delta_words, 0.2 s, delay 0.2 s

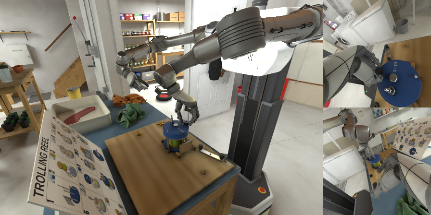R -97 287 902, 82 57 -5, -6 0 -100, 21, tips 15 24 122, 17 77 124, 7 47 80, -11 43 71. L 97 367 617, -1 100 0, -93 0 37, 26, tips 15 -29 134, 26 -72 135, 6 -71 136, -11 -45 62. Base. Camera 498, -2 43 90, 100 4 0

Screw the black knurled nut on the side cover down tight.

R right 0t500500500i500500500m500500500r500501500 L right 1 near 1 ccw 48 open 1t500499500i500500500m501500500r500501508 B500500500
